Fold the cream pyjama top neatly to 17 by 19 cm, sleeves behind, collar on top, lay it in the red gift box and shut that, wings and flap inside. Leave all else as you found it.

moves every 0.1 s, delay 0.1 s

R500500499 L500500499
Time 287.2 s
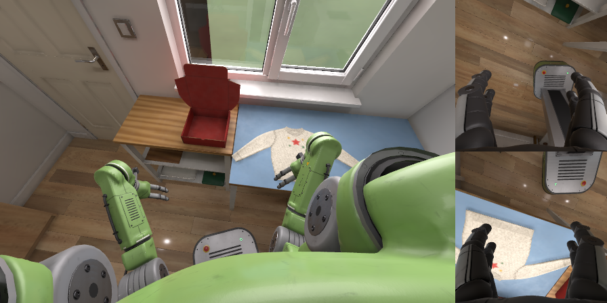C559 R573669314500600500403500477126t518426647i518574647m482574647r482426647e545634248 L417680296500600500597500523126t518574647i518426647m482426647r482574647e452631228 E487559

hold
Le499505501
hold
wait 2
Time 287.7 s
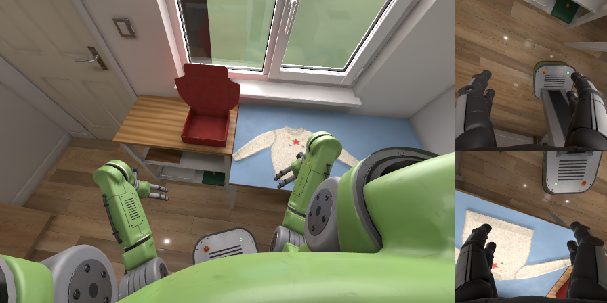C559 R573669314500600500403500477126t518426647i518574647m482574647r482426647e545633248 L417679296500600500597500523126t518574647i518426647m482426647r482574647e452631229 E487559

hold
B501498499
B503492496
B506483491
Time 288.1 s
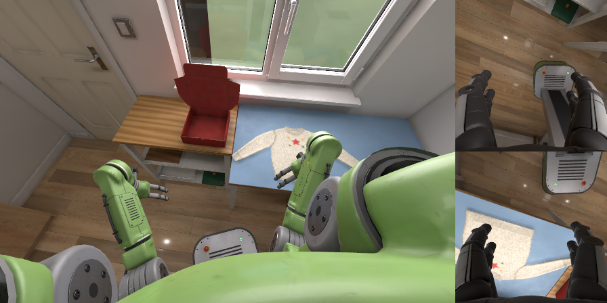C559 R573669314500600500403500477126t518426647i518574647m482574647r482426647e545633248 L417679296500600500597500523126t518574647i518426647m482426647r482574647e453631229 E487559

B510474486
B513465481
B516457477
R503501502 L503499502 B518451474
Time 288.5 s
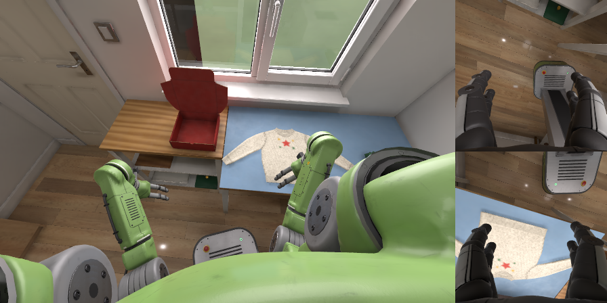C559 R574668315500600500403500477126t518426647i518574647m482574647r482426647e544633248 L418680296500600500597500523126t518574647i518426647m482426647r482574647e452631228 E487559

B520446471
B521441469
B521439467
B522437466
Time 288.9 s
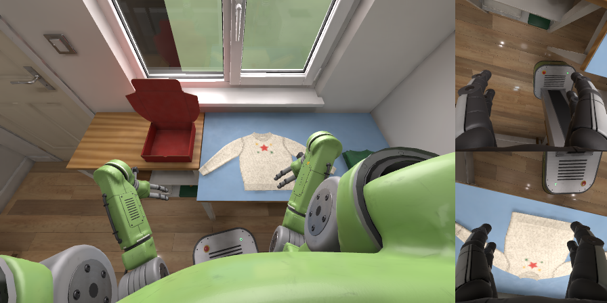C559 R573669314500600500403500477126t518426647i518574647m482574647r482426647e545633248 L417679296500600500597500523126t518574647i518426647m482426647r482574647e453631229 E487559

B522437466
B522437467
B521440468
B520444470
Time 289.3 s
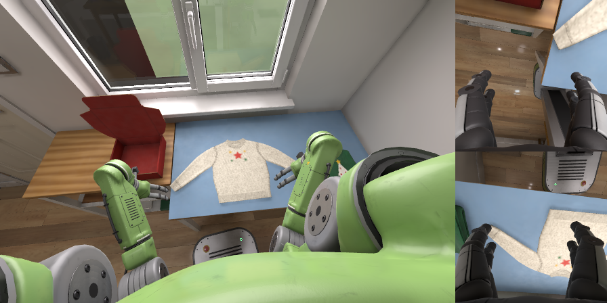C560 R573669314500600500403500477126t518426647i518574647m482574647r482426647e541633246 L417679295500600500597500523126t518574647i518426647m482426647r482574647e449631226 E487559

B518450473
B516456476
B514463480
B511471484
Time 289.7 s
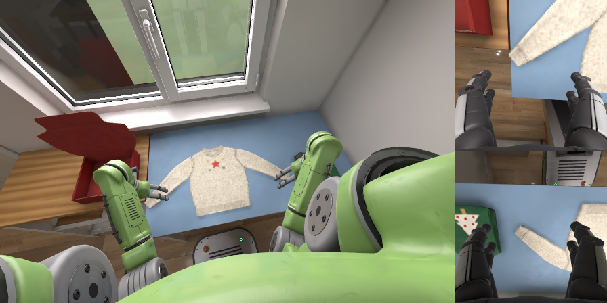C560 R573669314500600500403500477126t518426647i518574647m482574647r482426647e541633246 L417679295500600500597500523126t518574647i518426647m482426647r482574647e449631226 E487559

B508479489
B505488493
hold
hold
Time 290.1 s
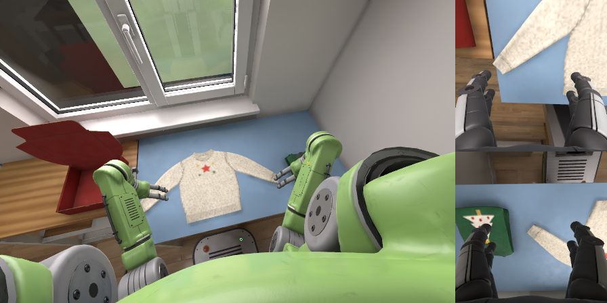C560 R572669314500600500403500477126t518426647i518574647m482574647r482426647e543633247 L416679295500600500597500523126t518574647i518426647m482426647r482574647e451631228 E487559

hold
hold
hold
hold
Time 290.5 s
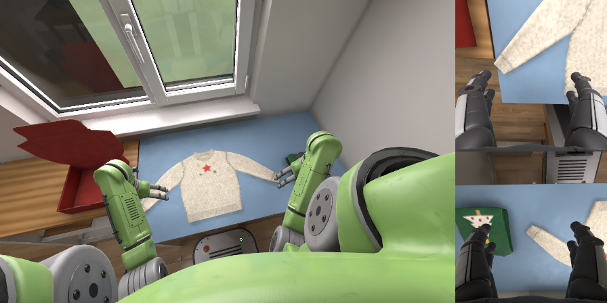C559 R574668314500600500403500477126t518426647i518574647m482574647r482426647e545633249 L418679296500600500597500523126t518574647i518426647m482426647r482574647e453631229 E487559

E505501
E522505
E544510
E555512
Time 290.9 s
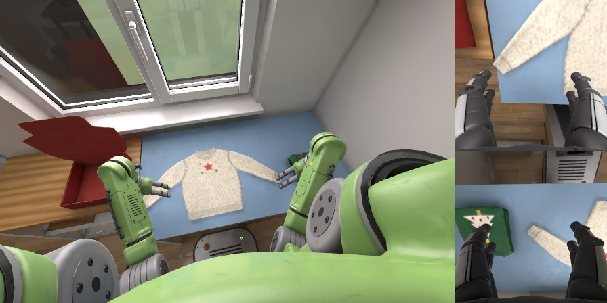C560 R577668311500600500402500481126t518426647i518574647m482574647r482426647e545633246 L420679300500600500598500518126t518574647i518426647m482426647r482574647e452631231 E489560

E545510
hold
hold
hold
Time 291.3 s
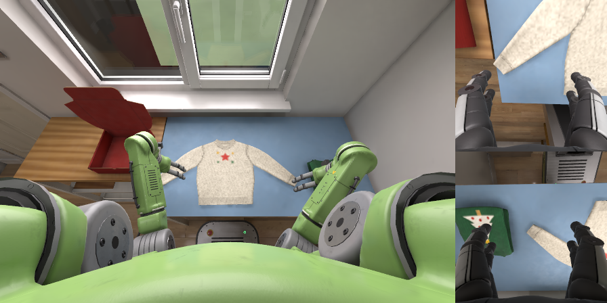C562 R590668297500600500400500499126t518426647i518574647m482574647r482426647e548632239 L434678314500600500600500501126t518574647i518426647m482426647r482574647e453630241 E500562

hold
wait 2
R497500502500498500500t500501500i500499500m500499500r500501500 L501499502500498500500t500499500i500501500m500501500r500499500
R495500506500496500500t500507500i500494500m500494500r500506500 L503499504500496500500t500493500i500507500m500507500r500493500
R492500510500493500500t500512500i500488500m500488500r500512500e502497501 L505499507500493500500t500488500i500512500m500512500r500488500
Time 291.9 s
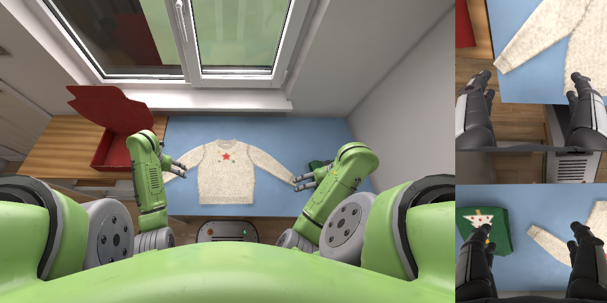C562 R590668297500600500400500499126t518426647i518573647m482573647r482427647e548632239 L435678315500600500600500501126t518574647i518426647m482426647r482574647e453630241 E500562

R489501513500491500500t500511500i500489500m500489500r500511500e502495501 L506499509500491500500t500489500i500511500m500511500r500489500
R486502516500489500500t500508499i500490499m500490499r500510499 L508498512500489500500t500492500i500511500m500511500r500489500
R483501519500487500500t500506500i500489500m500489500r500511500 L509498514500487500500t500494500i500511500m500511500r500489500
R481501522501485500500t500505500i500489500m500489500r500511500 L510498516501485500500t500495500i500511500m500511500r500489500
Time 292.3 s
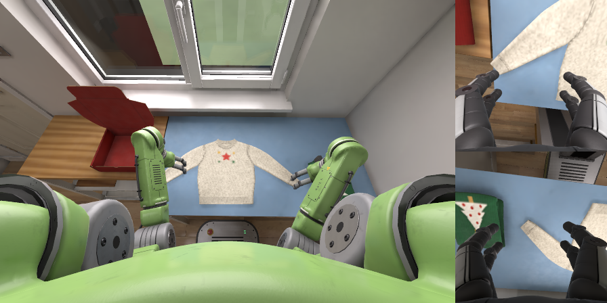C562 R586669302500600499401500486104t518440647i518560647m482560647r482440647e549632240 L438679319500600500599500514104t518560647i518440647m482440647r482560647e452631245 E500562

R480501523501484501500t500506500i500488500m500488500r500512500 L511497517501484500500t500495500i500511500m500511500r500489500
R479501524500483501500t500507500i500489500m500489500r500511500 L512497517500484500500t500493500i500511500m500511500r500489500
R479502524500484500500t500508500i500489500m500489500r500512500 L512497517500483500500t500492500i500511500m500511500r500489500
R479502524501484500500t500508500i500488500m500488500r500512500 L512498518501483500500t500491500i500511500m500511500r500489500
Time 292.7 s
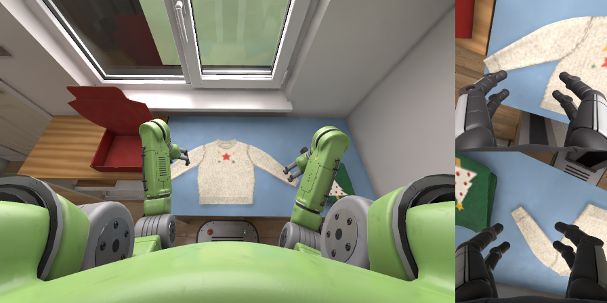C562 R578670311500600499406500466085t518447647i518547647m482547647r482453647e552632245 L442678325500600500594500534086t518554647i518452647m482452647r482548647e452632252 E500562

R479501524501483501500t500509500i500488500m500488500r500512500 L512498517501484499500t500491500i500512500m500512500r500488500
R479501524501483501500t500509500i500495500m500495500r500505500 L511497517500484499500t500491500i500505500m500505500r500495500
R479501524501484500500t500509500i500495500m500495500r500504500 L511497517500483500500t500491500i500505500m500505500r500495500
R479501524501483500500t500507500i500499500m500499500r500501500 L511497518501483500500t500489500
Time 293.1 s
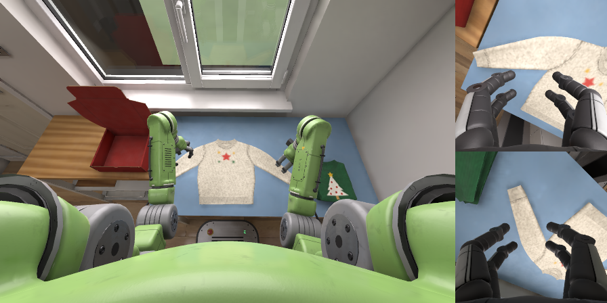C562 R568671323500600499420500441058t518459647i518533647m482533647r482467647e553632252 L448677334500600500581500559059t518541647i518466647m482466647r482534647e452632259 E500562

R479501524501483501500t500507499i500486497m500486497r500514497 L512497518501483500500t500493498i500514497m500514497r500486497
R479501524501484501500t500502500i500499500m500499500r500502500 L512497517500484500500t500498500i500502500m500502500r500498500
R480500524501483500500t500502500i500498500m500498500r500502500 L512497517500484500500t500499500
R480501524500483500500t500502500i500505501m500505501r500495501 L512498517501483500500i500495501m500495501r500505501
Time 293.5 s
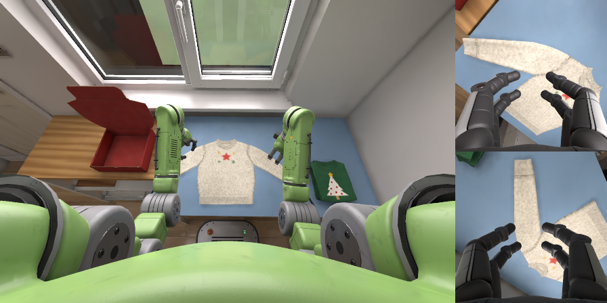C562 R558672335500600500437500422042t518467646i518525646m482525646r482475646e553631261 L453676342500600500563501578041t518532646i518475646m482475646r482525646e453632267 E500562

R479501524500484500500 L511497517501483500500
R478501524501484501500t500502500 L511497517500484499500t500499500
R479501524501483501500 L511497517500483499500
R479501524501483500500 L512497517501483500500
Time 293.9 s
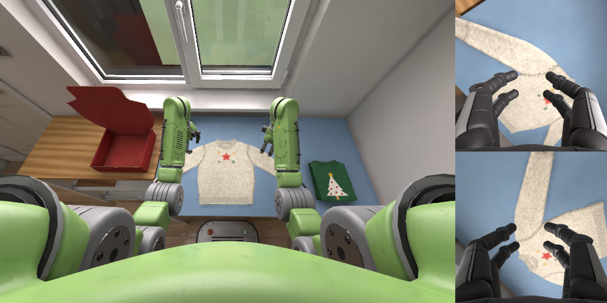C563 R549673345500600499459499409045t518469646i518530647m482530647r482470647e551629271 L458675350500600500541500591045t518531647i518470647m482470647r482530647e454631275 E500562

R480501523501484500500 L512497517501484500500
R481500521501485500500 L511497516500485500500
R482500519501486501500 L510498514500486500500
R485500517501488501500 L508498512501488500500
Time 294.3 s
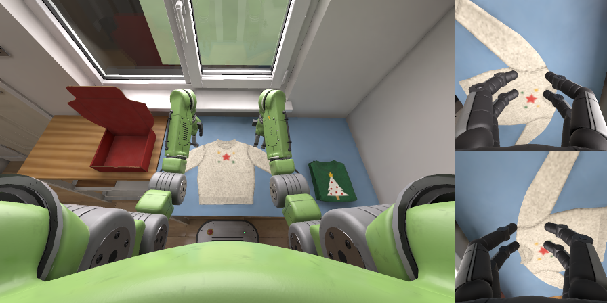C563 R540674356501600499482499402044t518470646i518530647m482530647r482470647e547626281 L463675358500600499517501598045t518531647i518470647m482470647r482530647e456629283 E500562

R489500514501490500500 L506498509501490500500
R491500509501493500500 L505497507501493500500
R494500506500495500500 L504498504500495500500
R497499503 L502499501
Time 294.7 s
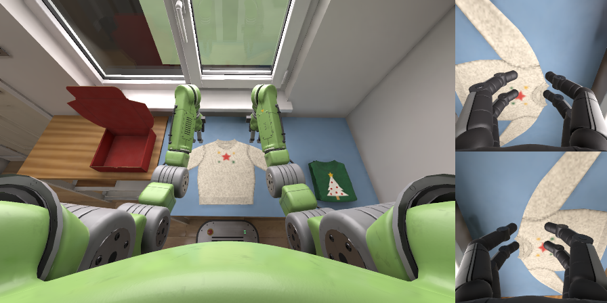C563 R535674362500600500498500400044t518470646i518530647m482530647r482470647e545624287 L466674363500600500502500600045t518531647i518470647m482470647r482530647e458628287 E500562

hold
L500499499
hold
hold
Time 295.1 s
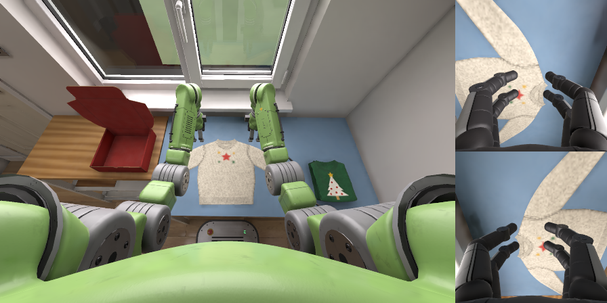C563 R534674363500600500500500400044t518470646i518530647m482530647r482470647e545623288 L466674363500600500500500600045t518531647i518470647m482470647r482530647e458627288 E500562

hold
R500499498
L499499498
hold
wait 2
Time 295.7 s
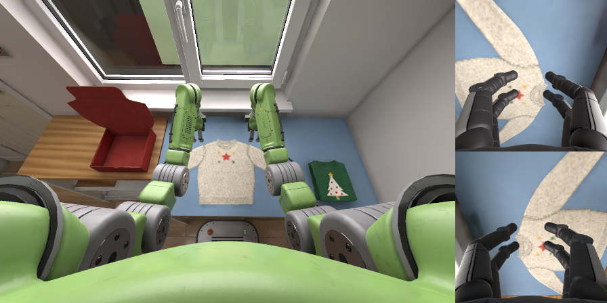C563 R534674363500600500500500400044t518470646i518530647m482530647r482470647e545624288 L466674363500600500500500600045t518531647i518470647m482470647r482530647e458627288 E500562

R500501499 L500500499
R500507499e500508501 L500506499e500507501
R500514499e500516501 L500514499e500516501
R500521498e500521500 L500522499e500522501
R500526499e500523500 L500526499e500523500
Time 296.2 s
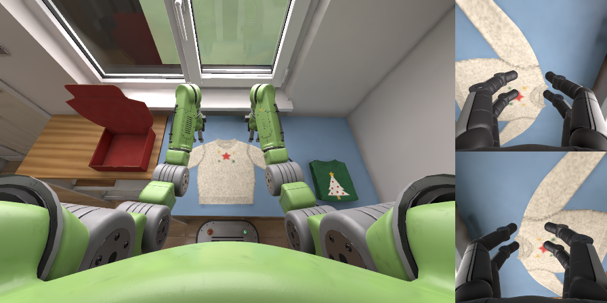C563 R534674363500600500500500400044t518470646i518530647m482530647r482470647e545624288 L466674363500600500500500600045t518531647i518470647m482470647r482530647e458627288 E500562

R500527499e500524500 L501526499e500523500
R500523499e500523501 L501523499e500523501
R500521499e500522501 L500522499e500523501
R500520499e500522501 L500521499e500522501
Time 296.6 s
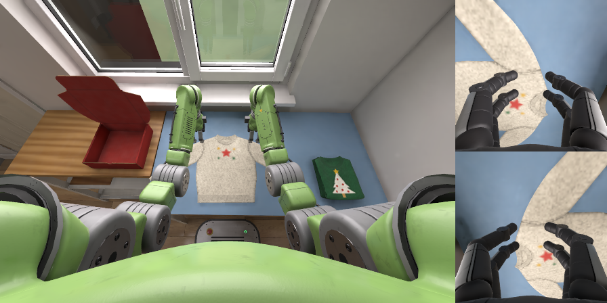C563 R534676363500600499500499400044t518470646i518530647m482530647r482470647e545624287 L466675363500600500500500600045t518531647i518470647m482470647r482530647e458628288 E500562

R500520499e500522501 L500520499e500521501
R500517499e500520501 L500517499e500520501
R500511499e500515502 L500511499e500515501
L500503499
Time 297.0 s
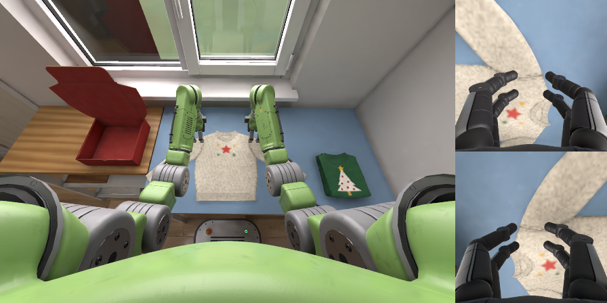C563 R534675363500600500500500400044t518470646i518530647m482530647r482470647e545624288 L466675363500600500500500600045t518531647i518470647m482470647r482530647e458628288 E500562

hold
hold
hold
hold
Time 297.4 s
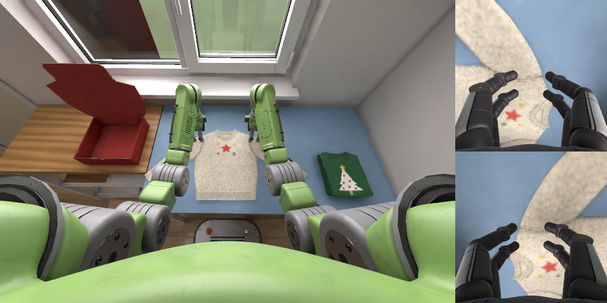C563 R534674363500600500500500400044t518470646i518530647m482530647r482470647e545624288 L466674363500600500500500600045t518531647i518470647m482470647r482530647e458627288 E500562

R500502499500501500500 L500502499500498500500
R500504499501502500500 L500504499501497500500
R500506499501504500500 L500506499501496500500
R500508499500505501500 L500508499500495500500
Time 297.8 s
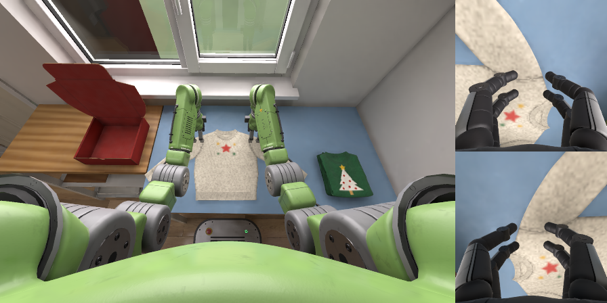C563 R534675363500600500498500400044t518470646i518530647m482530647r482470647e545624287 L466675363500600500498500600045t518531647i518470647m482470647r482530647e458628287 E500562

R500509499500505500500 L501509500500494500500
R499509499500506500500 L501509500500494500500
R499508499500506500500 L501509499500495500500
R500507500501505500500 L500509499501495500500
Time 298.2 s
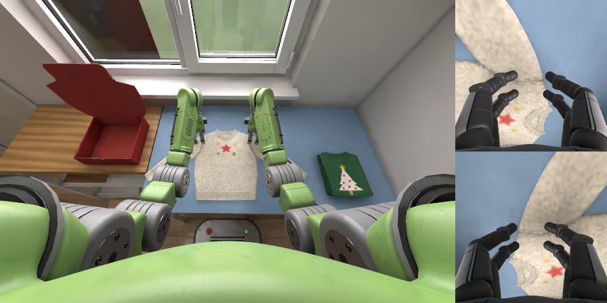C563 R534679363500600500490500400044t518470646i518530647m482530647r482470647e545626287 L467679363500600500489500599045t518531647i518470647m482470647r482530647e458629287 E500562

R500507499501504500500 L500507499501495499500
R500505499500503500500 L500504499
R500502499500502500500 L500501500500498500500
L500501499
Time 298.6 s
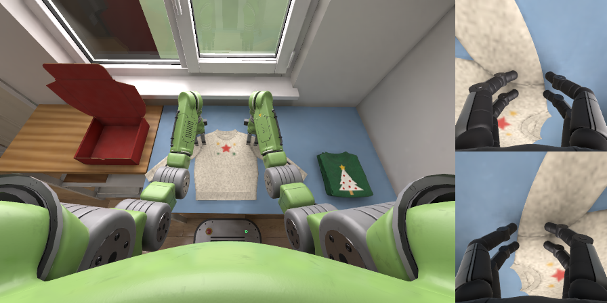C563 R534682363500600500484500401044t518470646i518530647m482530647r482470647e545627287 L467682363501600500483500599045t518531647i518470647m482470647r482530647e458630287 E500562

R500500499
hold
hold
R500501499 L500500499
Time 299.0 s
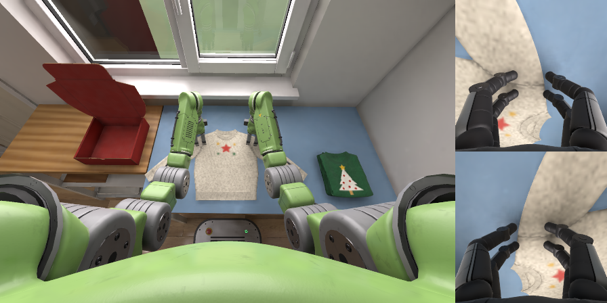C563 R533683363500600500483500401044t518470646i518530647m482530647r482470647e545627287 L467683363500600500482500598045t518531647i518470647m482470647r482530647e458630287 E500562

R500502499
R500502499 L500501499
R500502499
R500503499 L500500499
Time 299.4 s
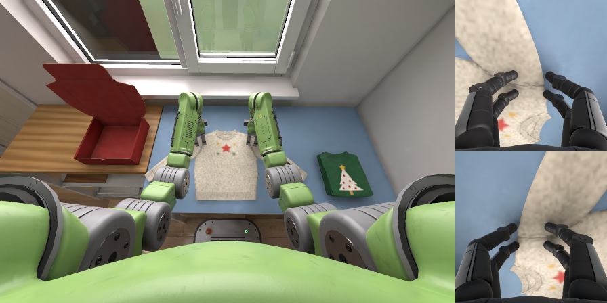C563 R534684363500600500483500401044t518470646i518530647m482530647r482470647e545627287 L467683363500600500482500598045t518531647i518470647m482470647r482530647e458630287 E500562

R500503499 L500500499
R500503498 L500501499
hold
L500501500
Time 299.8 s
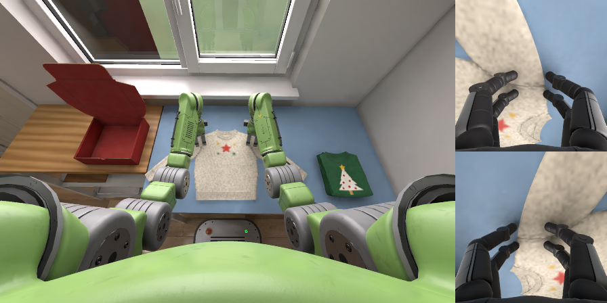C562 R533684364500600500483500401044t518470646i518530646m482530646r482470647e545628287 L467684363500600500482500598045t518531647i518470647m482470647r482530647e458630287 E500562

R500503499 L500501500
L500501499
L500502499
Ri500501501m500501501
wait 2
Rt500505500i500495500m500495500r500505500 Lt500495500i500505500m500505500r500495500
hold
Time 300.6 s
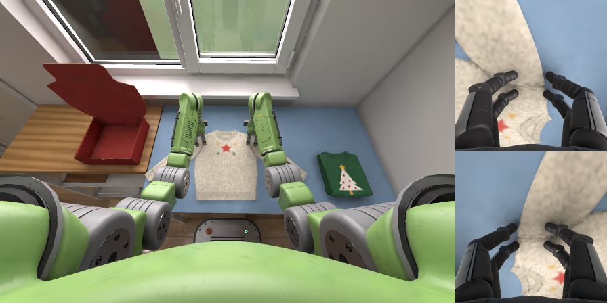C562 R533684364500600500483500401044t518470646i518530647m482530647r482470647e545627288 L467684364500600500482500598045t518531647i518470646m482470646r482530647e458630288 E500562

Rt500505500m500495500r500505500 Lt500495500r500495500
Rt500505500i500495500m500495500r500505500 Lt500495500i500505500m500505500r500495500
R500502500t500505500i500495500m500495500r500505500 Lt500495500i500505500m500505500r500495500
Rt500505500m500495500r500505500 Lt500495500i500505500m500505500r500495500
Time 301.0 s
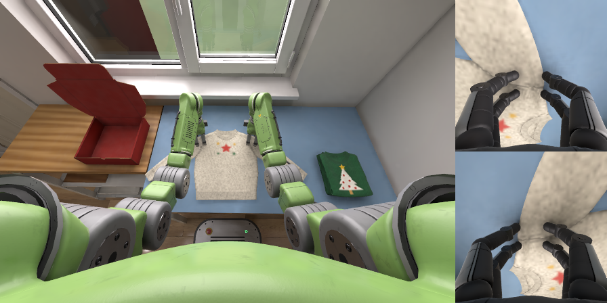C562 R533684364500600500483500401036t518476646i518528647m482528647r482475647e545627288 L467684364500600500482500598036t518524647i518472647m482473647r482525647e458630288 E500562

Rt500505500i500495500m500495500r500505500 Lt500495500i500505500m500505500r500495500
Rt500504500i500495500m500495500r500505500 Lt500495500i500506500m500506500r500495500
Rt500504500i500495500m500494500r500505500 Lt500495500r500494500
R501503500t500504500i500494500r500505500 Lt500495500i500503500m500506500r500494500
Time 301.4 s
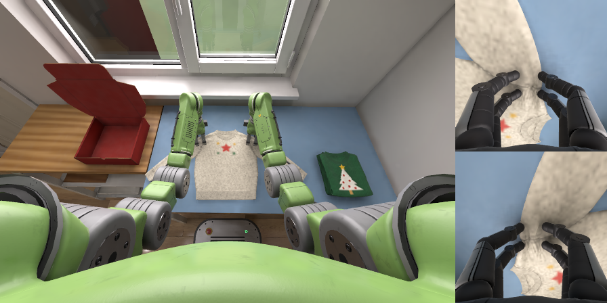C562 R533684364500600500483500401027t518483646i518526647m482526647r482481647e545627288 L467684364500600500482500598028t518517647i518473647m482476647r482519647e458630288 E500562

Rt500504500m500494500r500505500 Lt500495500i500501499m500506499r500494499
Rt500504500i500497499m500494499r500506499 L499501500t500495500m500507499r500494499
Rt500504500i500499499m500493499r500506500 Lt500495500m500507499r500495500
R501502500t500504500m500498499r500505500 Lt500495500r500495500
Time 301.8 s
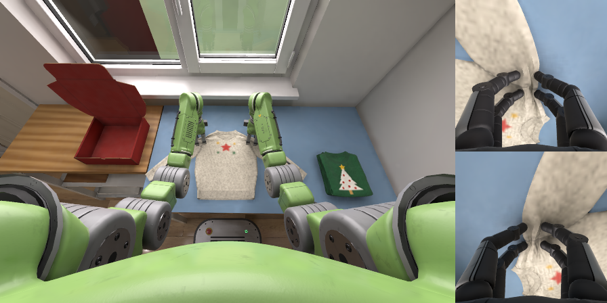C562 R533684364500600500483500401020t518488646i518524647m482524647r482487647e545627288 L467684364500600500482500598021t518511647i518474647m482480647r482513646e458630288 E500562

Rt500504500r500505500 L500502500t500495500m500506500r500495500
R501502500t500505500r500505500 Lt500495500r500495500
Rt500505500i500500501m500499500r500505500 Lt500495500m500501500r500495500
Rt500505500r500505500 Lt500495500r500495500
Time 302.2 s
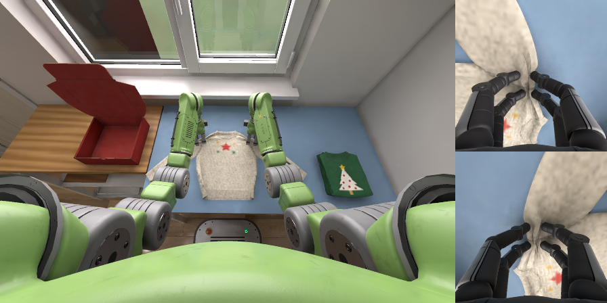C562 R533684364500600500483500401016t518493646i518525646m482524647r482492647e545627288 L467684364501600500482500598014t518505647i518475646m482483647r482508647e458630288 E500562

R501503499t500505500r500506500 Lr500494499
Rt500505498i500491498m500491498r500508496 Lt500495497i500508498m500511496r500491495
Rt500515491i500473490m500473490r500524485 Lt500484490i500526491m500528487r500475485
Rt500524483i500458478m500459478r500536472 Lt500476483i500539481m500541476r500464473
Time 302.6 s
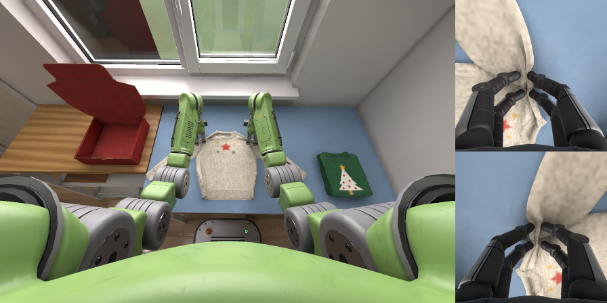C562 R533684364500600500483500401011t518498647i518525647m482524647r482497647e545627288 L467684364501600500482500598009t518500647i518475646m482483647r482504647e458630288 E500562

Rt500524483i500461477m500461476r500536471 Lt500476482i500538479m500542472r500461469
R500502499t500523483 Li500537479m500541473
R500503499m500461477 L500502499
L500503499
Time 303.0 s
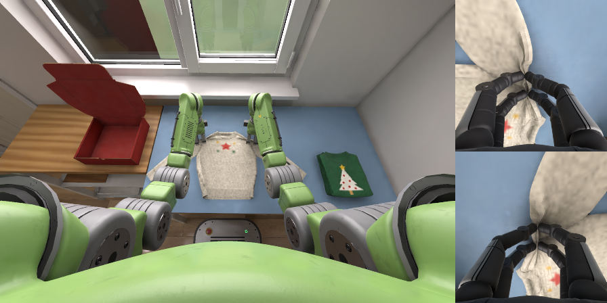C562 R533684364500600500483500401000t519503644i518518645m482518645r482502644e545628287 L467684364500600500482500598000t518496644i518482645m482487646r482502646e458630287 E500562

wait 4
R500504499
hold
hold
R500503499
hold
L500503498
hold
hold
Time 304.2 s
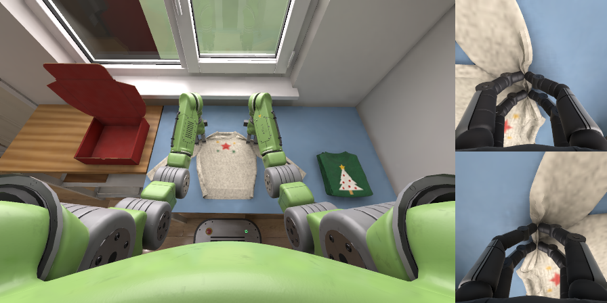C562 R533685364500600500483500401000t519503644i518518645m482518645r482502644e545628288 L467684364501600501482500598000t519496644i518482645m482487646r482502646e458630288 E500562

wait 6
R501497499500499500500 L500497499500501500500
R501490499500498500500 L500491499500502500500
R501480500500497500500 L499481500500503501500
R501472500500497500500 L499473499500503501500
R501470499500497500500 L500469500500504500500
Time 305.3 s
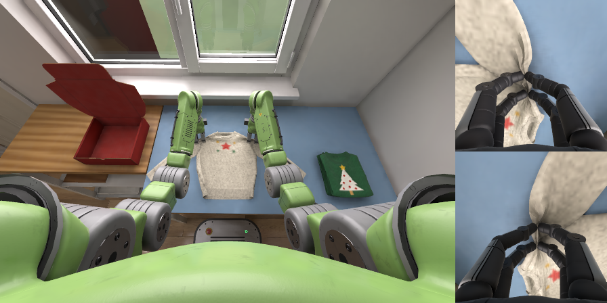C563 R534680363500600500486500401000t519503644i518518645m482518645r482502644e545626287 L467680363500600500485500599000t519496644i518482645m482486646r482502646e458630287 E500562

R501470499500496500500 L500470500500504500500
R501471500500496500500 L499471500500504500500
R501471501500496500500 L499471500499504501500
R501471501500496500500 L499471501499504501500
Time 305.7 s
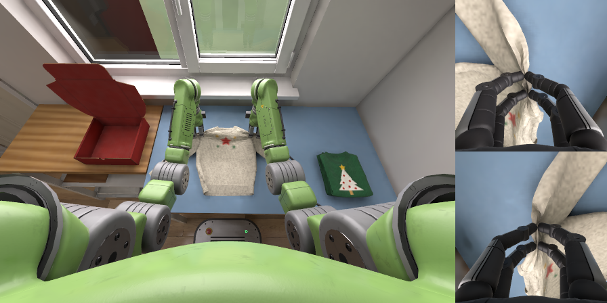C563 R534667364499600500491500400000t519503644i518518645m482517645r482502644e545622289 L466668364500600501490499600000t519496644i518482645m482486646r482502646e458625289 E500562

R501472500500497500500 L500472501500504500500
R500477499499498500500 L499477500500503500500
R500483499499498499500 L499483499
R500491500 L499491499
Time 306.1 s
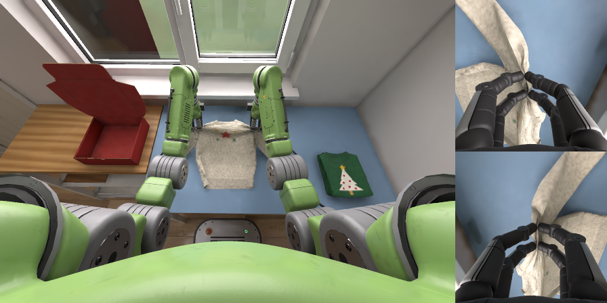C563 R534656364499600500495500400000t519503644i518518645m482517645r482502644e545616290 L466656364500600500496500600000t519496644i518482645m482486646r482502646e458619291 E500562

hold
R501499499
L500500499500501500500
hold
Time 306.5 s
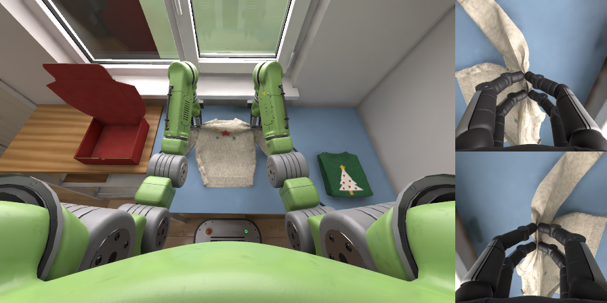C563 R534654364500600500497500400000t519503644i518518645m482517645r482502644e545614291 L466654364500600500496500600000t519496644i518482645m482486646r482502646e458617292 E500562

L500499498
hold
hold
hold
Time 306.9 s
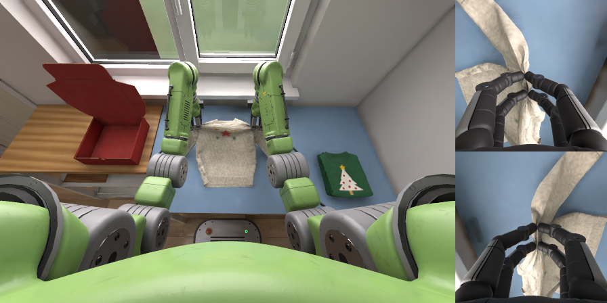C563 R534654364500600500497500400000t519503644i518518645m482517645r482502644e545614291 L466654364500600500497500600000t519496644i518482645m482486646r482502646e458617292 E500562

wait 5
R500495499501500500500 L500495499501500500500
R500490500502499500500 L500490500502500500500
R500485501503499500500 L500484501503500500500
R500481501504500500500 L500480501504501500500
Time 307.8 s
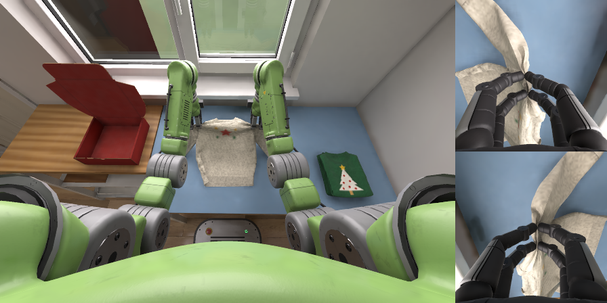C563 R534653364500600501497501400000t519503644i518518645m482517645r482502644e545613291 L466653364500600501497499600000t519496644i518482645m482486646r482502646e458617291 E500562

R500475503505499500500 L500474502505501501500
R500470505506499500500 L500470504505501501500
R500469506506499500500 L499469506506501500500
R500470507506499500500 L500470507506500500500
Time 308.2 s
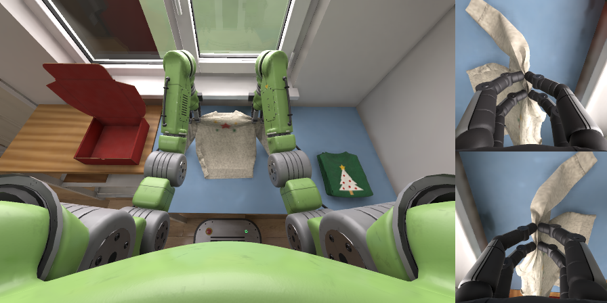C563 R534642367500600509498509400000t519503644i518518645m482517645r482502644e544610291 L466642366499600508498492600000t519496644i518482644m482486646r482502646e458612292 E500562

R500470508506499500500 L500470508506500500500
R500470508506499500500 L500470508506501500500
R500471509507499500500 L499470509507501500500
R500471509507499500500 L500471509507501500500
